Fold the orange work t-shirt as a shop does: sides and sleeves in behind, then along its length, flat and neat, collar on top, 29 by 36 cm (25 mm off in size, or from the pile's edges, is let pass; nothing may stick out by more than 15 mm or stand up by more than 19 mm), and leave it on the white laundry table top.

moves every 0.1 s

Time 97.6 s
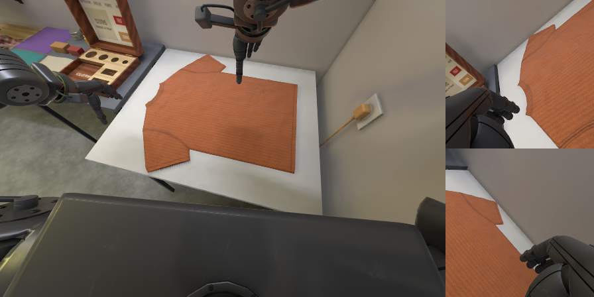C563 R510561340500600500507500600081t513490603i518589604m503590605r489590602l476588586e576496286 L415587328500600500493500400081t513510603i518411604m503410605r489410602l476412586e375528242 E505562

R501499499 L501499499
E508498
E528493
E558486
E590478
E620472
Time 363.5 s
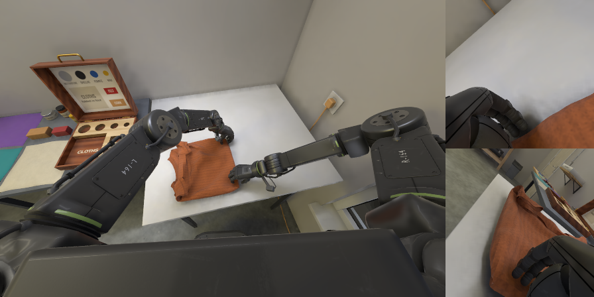C557 R516660313486599500401486507030t513518605i518560605m503561605r489561602l477562592e595566303 L503661367487599493412486456030t512482605i518440606m504439605r490439602l477438592e459572307 E497556

R499501499 L498503498
Ri499500500 L499503498
R499501499 L499502498
L499502498
R499501499
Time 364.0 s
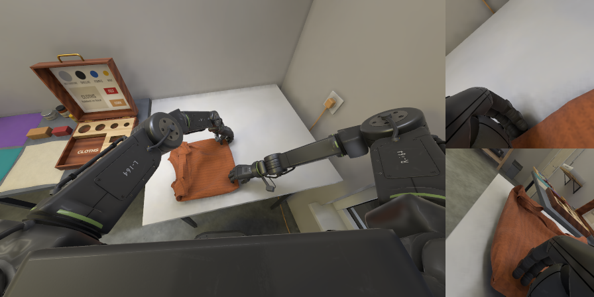C557 R516661313486599501401486507030t513518605i517560605m503561605r489561602l477562592e595566304 L502662368487599493412486456030t512482605i518440606m504439605r490439602l477438592e459574307 E497556

Lt501500500
R499501499
hold
R499501499i501500501
hold
Ri501500500m501500501
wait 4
R500501499500500501500
R500502499501500503500 L498502498
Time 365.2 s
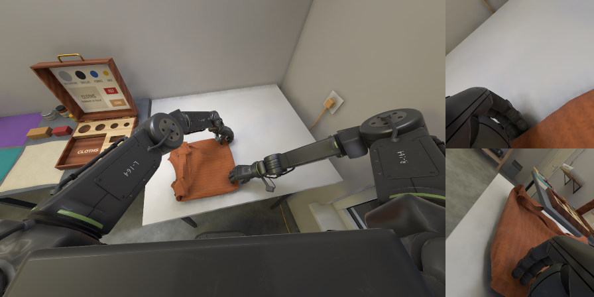C557 R516661313486599501401486507030t513518605i518560605m504561606r489561602l477562592e595567303 L502662368487599493412485456030t512482604i518440606m504439605r490439602l477438592e460574307 E497556

R500502499501500505500i499501500m499500500
R500502499501499505500 L499501498
R500502499500499504500 Lt501500500i500500499
R499501500
R499501500500500501500
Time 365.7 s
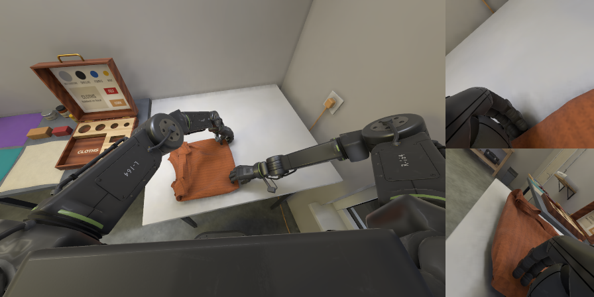C557 R516662313480598501402480506031t513518605i517561605m503561606r489561602l477562592e596569302 L502662368487599493412485456030t512482604i518440605m504439605r490439602l477438592e459574307 E497556

hold
L498502498
Rt499501500i501500500m501499499
hold
Lt502500501
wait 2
Rt499504500i500497500m500498500r500496500l500499499 Lt501497500i500502501m500504500r500503500l500504500
Rt500505500i500495500m500496501r500494500l500498499 L499501498t500494500i500504501m500505500r500504500l500505500
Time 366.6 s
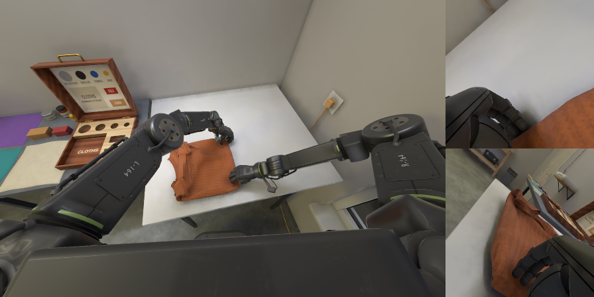C557 R516662313479598501402479506029t513519605i518560605m504560605r489560602l477562592e596569302 L502662368487599493412485456029t512481605i518440605m504440605r490439602l477438592e460574307 E497556

Rt500505500l500496500 Li500504500m500505500r500504500l500505500
Rt500505500i500495500m500496500r500494500l500495500 Li500506500m500506500r500504500l500505500
Rt500504500i500494500m500494500r500494500l500495500 Lt501499500i500506500m500506500r500504500l500505500
Rt500504500r500494500l500495500 L499501499i500506500m500506500r500504500l501505500
Rt500504500i500493500m500495500r500494500l500495500 Li500507499m500506499r500504500l501505500
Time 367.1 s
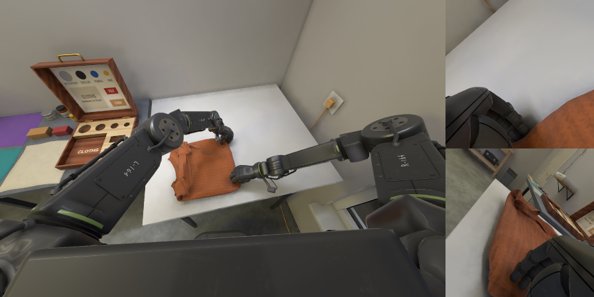C557 R516662313479598501402479506017t513525605i518555606m504555606r489552603l477556592e597569302 L502662368487599493412485456021t512481605i518446606m504448606r490445602l476446592e460574307 E497556

Rt500505500i499493500m500494500r500494500l500495500 Lt500498499i500507499m500506499r500504500l500505500
Rt500505500i499492499m500494499r500494500l500495500 Li500506500m500506500r500504500l500505500
Rt500505500i500491499m500494499r500494499l500495500 Li500505500r500504500l500505500
Rt500505500i500491499m500494499r500494499l500495500 Li500505500m500505500r500504500l500505500
Rt500506500i500496499m500495500r500494500l500495500 Li500506499m500506499r500504500l500505500
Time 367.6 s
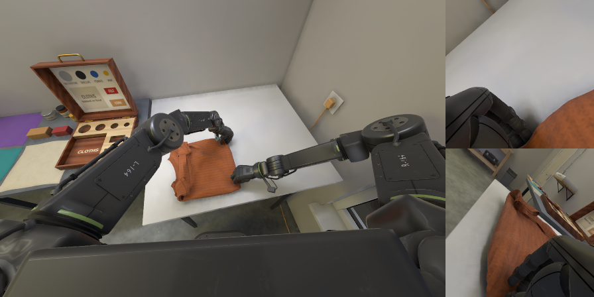C557 R516661313479598501402479506005t513531605i518549607m504548605r489542602l477547592e597569302 L502662368487599493412485456014t512481605i518455606m504455606r490452602l477454592e460574307 E497556

R500501499t500507500i499497499m500495500l500495500 Li500506499m500506499r500504500l500505500
Rt500508499i500498498m500494499l500495500 Li500506498m500506499r500504500l500504500
Rt501508498i500499498m500494499l500495500 Lt501491499i499503499m500502499r500508500
Rm500494499 Lt502484497i499505498m500503498
Rt501507498i500493498m500499499 L498501498t502479495i499507497m500504497
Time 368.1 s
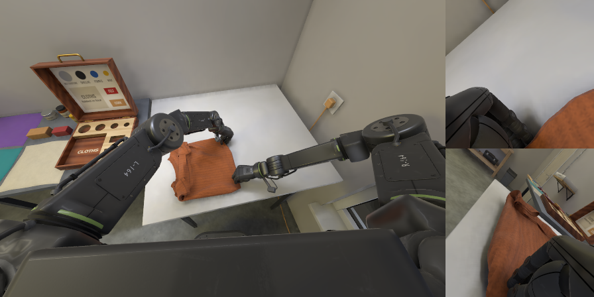C557 R516661313479598501402479506000t512538605i518547606m504542606r489538603l476540592e596569302 L502662368487599493412485456008t512480605i518459605m504460606r489460602l476460592e460574307 E497556

Rt501511497i499489497m500498498
Rt502516494i499486496m500497497 Li499507497
Rt502517493i499487495m500495497 Lt502484496m501505498
Li498507497
Rt503515494 Lt502483496i499508497
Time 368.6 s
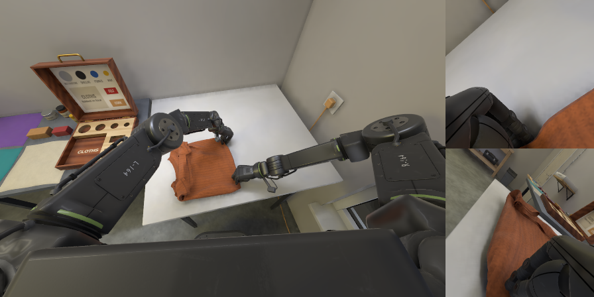C557 R516661313479598501402479506000t512542604i520543606m503544605r489538603l477539592e596569302 L502662368487599493412485456003t512476604i517460605m504460606r489461602l476460592e459574307 E497556

Lt502483495m500506497
Li499509496
Lt502482495m500507497
hold
L499501499
L499501499
hold
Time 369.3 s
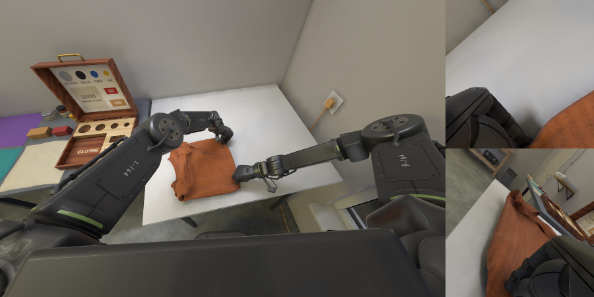C557 R516661313479598501402479506000t512543604i520542606m503543605r489538603l477539592e597569302 L502662368487599493412485456002t512476605i515462604m502461606r489462602l476460592e460574307 E497556

Lt502481494
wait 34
R500497499
R500492499500500501500
R501487499
R500484499501500502500
R500484499501500502500t503514494
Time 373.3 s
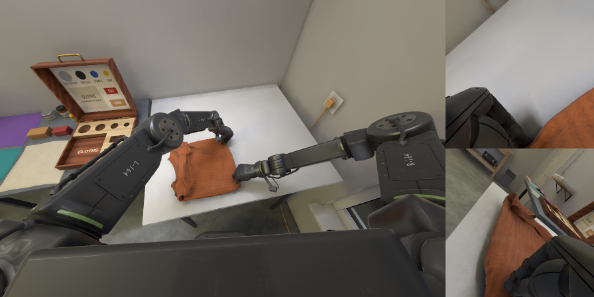C557 R517658313478598501403478506000t512543604i520542605m503543605r489538603l477539592e598566301 L502662368487599493412485456002t512476605i515462604m502461606r489462602l476460592e459574307 E497556

R500486500501500502500
R499491500
R499495499500500501500
R499498499
Rt501494501i497500500m501499500r500504500l500504500
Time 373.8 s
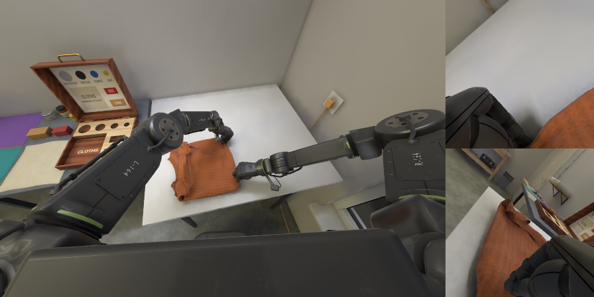C557 R517654313476597502403476506000t512543604i520542605m503543605r489538603l477539592e600564300 L502662368487599493412485456002t512476605i515462604m502461606r489462602l476460592e459574307 E497556

hold
hold
Rt502500500i499497499m500498499
Rt501501499i500498499
R499500500t501501499
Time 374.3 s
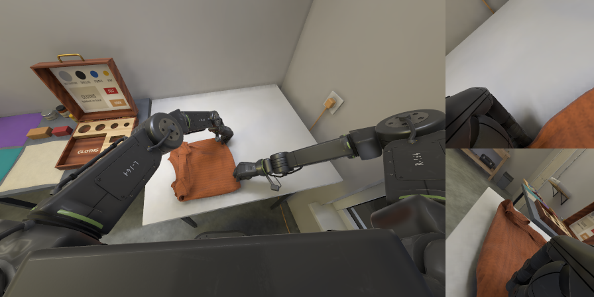C557 R517654313476597502403476506000t511538604i518543606m503543606r489542603l477543592e600564300 L502662368487599493412485456002t512476605i515462604m502461606r489462602l476460592e459574307 E497556

hold
Rt501502499i500498500
R500500500
hold
Rt501502499
hold
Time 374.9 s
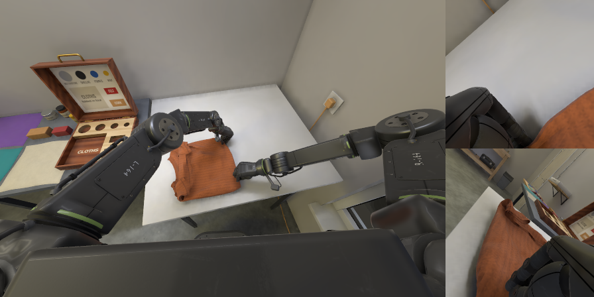C557 R517654313476597502403476506000t511538603i519543606m503543606r489542603l477543592e600564301 L502662368487599493412485456002t512476605i515462604m502461606r489462602l476460592e459574307 E497556

R500498500500500501500t501500500i501500500m500501500r500502500l500502500
R502497500500500503500t500490501i502508502m499508501r500508500l499507501
R504495500500500506500t500480501i501517501m499518502r500518501l500515501
R506494500500500508500t500478500m500514500r500515500l500518500
R507493501500500509500t500485500i499516500m500512499r501508499l501513499
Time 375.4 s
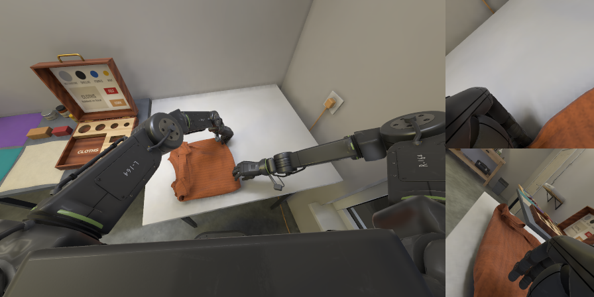C557 R518653313469595502405469506025t511520604i520557607m503558606r489558603l476560593e601564299 L502662368487599493412485456002t512476605i515462604m502461606r489462602l476460592e459574307 E497556

R508493501501500510500i498507499r501505499
R508493501501500510500t501498500m500503499
R507493500501500509500r500503500l500501500
R505495500500500506500
Rt501501500i500499499m501500500
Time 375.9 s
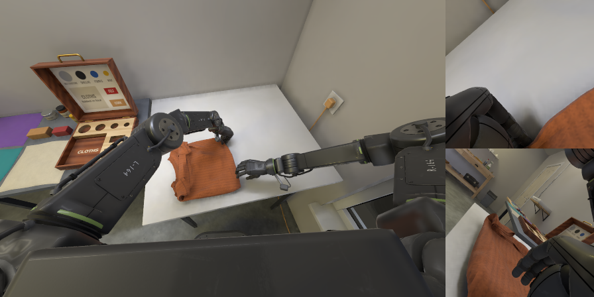C557 R521650314458591503410458506034t512516604i518562606m503562605r490562602l477564592e605565295 L502662368487599493412485456002t512476605i515462604m502461606r489462602l476460592e459574307 E497556

hold
hold
R499502499500500501500t500501501i500498500m500498500r500498500l500498500
R498504499501501503500t500502500i500499500m500499500
R498507499501501505500t500507500i499496500m500498500
R498509499501500506500t500501500i499500500m499500500
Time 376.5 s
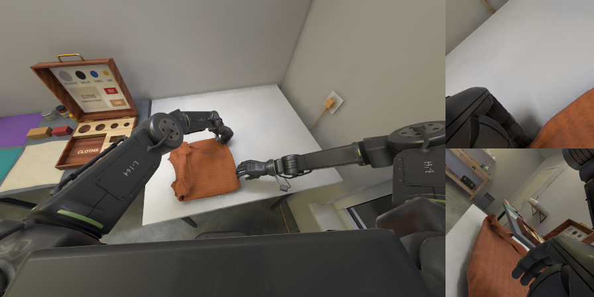C557 R521651314454589503411454506029t513519604i518560605m504561605r490560602l477562592e606567295 L502662368487599493412485456002t512476605i515462604m502461606r489462602l476460592e459574307 E497556

R498511500501500506500t500505499i500497500m500498500
R497511499501500506500t500499500i500501500m500499500
R496511499
R496511498i500501500
R496511499
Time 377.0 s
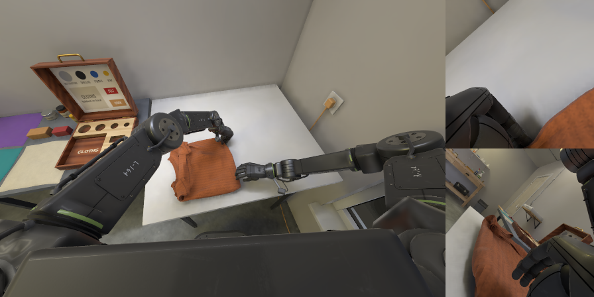C557 R520656314448585504415448506026t513520604i517559605m503559605r490560602l477562592e604573294 L502662368487599493412485456002t512476605i515462604m502461606r489462602l476460592e459574307 E497556

R496510499
R496509499500500500500
R497507499
R498504499
hold
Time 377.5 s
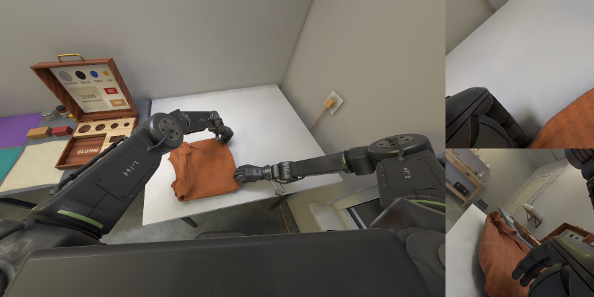C557 R519659314448585504415448506026t513520604i517559605m503559605r490560602l477562592e602576294 L502662368487599493412485456002t512476605i515462604m502461606r489462602l476460592e459574307 E497556

hold
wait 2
R499501499
R499502499
R499503499
R499503500
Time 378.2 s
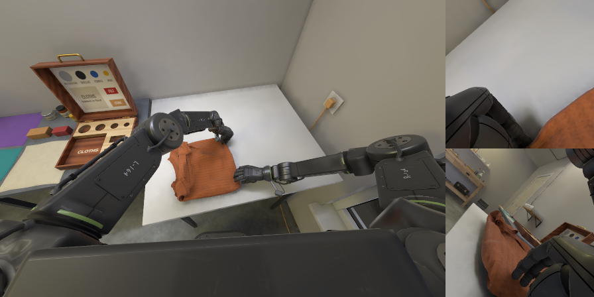C557 R519660313448585504415448506026t513520604i517559605m503559605r490560602l477562592e602577294 L502662368487599493412485456002t512476605i515462604m502461606r489462602l476460592e459574307 E497556

R499503500
R499503500
R499499499t500498501 L499499499
Rt500497501
Rt500496501
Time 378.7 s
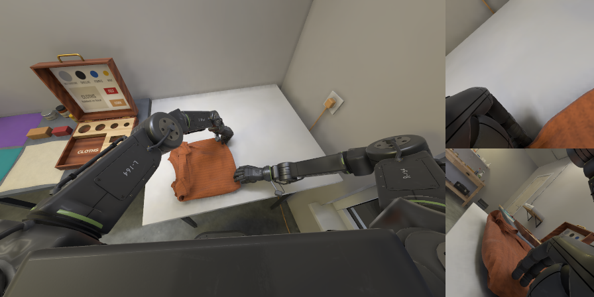C557 R519661313448585504415448506025t513521604i517559605m503559605r490560602l477562592e602577294 L502662367487599493412485456002t512476605i515462604m502461606r489462602l476460592e459573307 E497556

hold
Rt499496501
hold
hold
Rt500496500
Rt500495500
hold
hold
hold
hold
hold
Rt500495501
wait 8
Rt499494500
hold
hold
hold
Rt500495501
hold
hold
R499502500t500499501i500498500m500498500r500497500l500497500
